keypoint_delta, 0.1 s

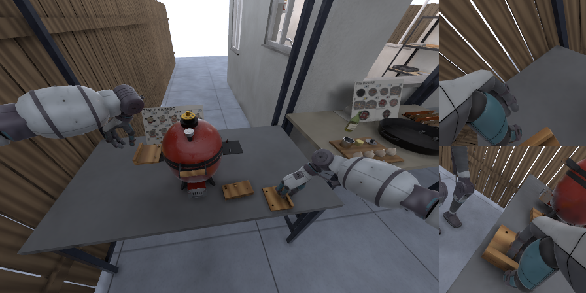R 352 694 413, -1 100 1, -99 -1 -13, 23, tips 22 36 153, 33 80 155, 9 80 154. L -450 454 541, 3 100 1, 100 -3 5, 26, tips 21 -35 153, 33 -81 154, 9 -82 154. Base. Head 12 41. Camera 728, 0 66 75, 100 0 0

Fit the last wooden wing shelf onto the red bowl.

R500500500491499499507499501t500504500i500495500m500495500 L451492509495500500504500500t500500500i500500500m500500500 B500500500 E499500
